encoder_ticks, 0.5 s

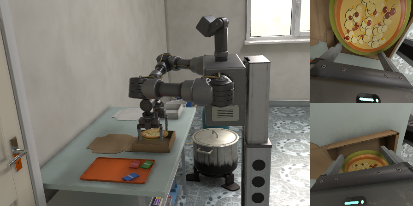R joints 92 42 -110 124 -68 -9 85, 420 -251 75, 1 9 -100, -100 10 -1, 110. L joints 91 -15 -108 83 -69 3 93, 435 -104 75, 0 -5 -100, -100 9 0, 110. Torso joints 726. Base. Camera 149 1584 804, 14 -95 -29, -99 -13 -7
3091,2531,793,3457,1276,1942,3010,110,3084,1881,824,2993,1257,2080,3108,110,726,0,0,2048

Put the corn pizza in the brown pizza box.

3063,2529,790,3437,1296,1923,2986,110,3061,1876,810,2975,1277,2064,3089,110,726,0,0,2048
